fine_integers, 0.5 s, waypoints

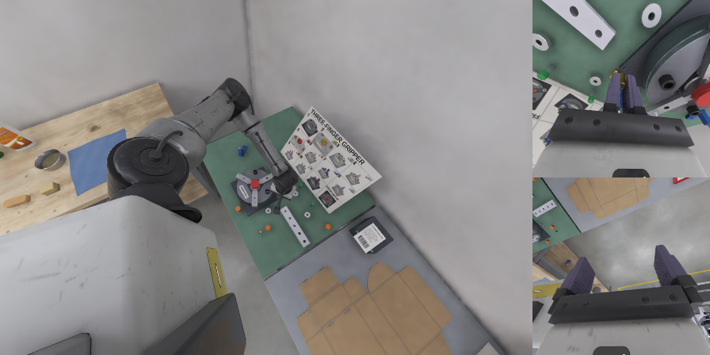R 319 -408 647, 0 0 -100, 0 -100 0, 94. L 337 275 94, 1 0 -100, -68 74 0, 8. Base. Head 70 66. Camera 181 56 869, 14 38 -91, 94 -34 0
31894,-40808,64737,-31399,0,-16,9400,33673,27468,9428,-11390,29197,-30,849,0,0,0,12216,11512

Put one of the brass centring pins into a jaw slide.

31866,-40802,64727,-31407,0,-6,9400,24008,30521,11986,-13119,28529,-78,0,1,-7,1,12209,11511
